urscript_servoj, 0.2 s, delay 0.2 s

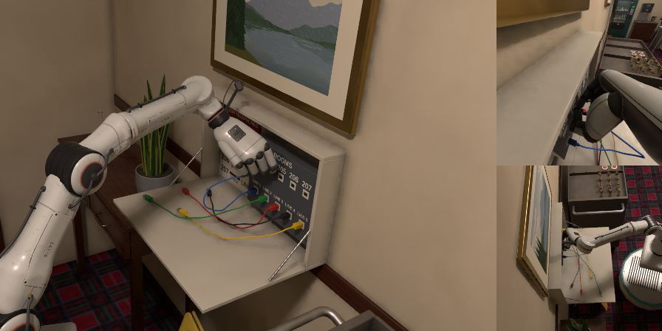R joints -41 31 55 -76 98 93, 722 340 191, 50 20 -84, 35 -94 -1, 1, tips 26 49 155, 26 79 158, 9 64 89, -14 61 79, -31 60 72. Torso joints 433. Base. Camera 298 -845 821, 27 86 -44, 96 -26 7
servoj([-0.7142, 0.5397, 0.9533, -1.3211, 1.7148, 1.6310])
rq_move(253)
set_thumb([0.026, 0.049, 0.155])
set_index([0.026, 0.079, 0.158])
set_middle([0.009, 0.064, 0.089])
set_ring([-0.014, 0.061, 0.079])
set_little([-0.031, 0.060, 0.072])
set_torso([0.433])
set_base([0.000, 0.000, 0.0000])

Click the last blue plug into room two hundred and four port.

servoj([-0.7161, 0.5453, 0.9487, -1.3215, 1.7150, 1.6316])
rq_move(255)
set_thumb([0.026, 0.048, 0.155])
set_index([0.026, 0.080, 0.158])
set_middle([0.009, 0.063, 0.089])
set_ring([-0.015, 0.061, 0.079])
set_base([0.000, 0.000, 0.0002])
